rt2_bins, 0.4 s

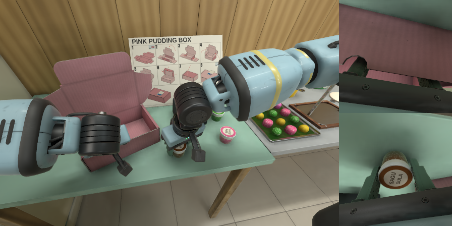R 483 -127 25, 20 4 -98, -24 97 -1, 51. L 553 84 34, 59 15 -80, -24 97 1, 68. Base. Head -16 40. Camera 224 -24 406, 73 -21 -64, -28 -96 0

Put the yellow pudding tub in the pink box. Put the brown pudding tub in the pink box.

0 128 128 129 128 128 128 142 126 128 150 128 128 128 98 128 128 128 128 128
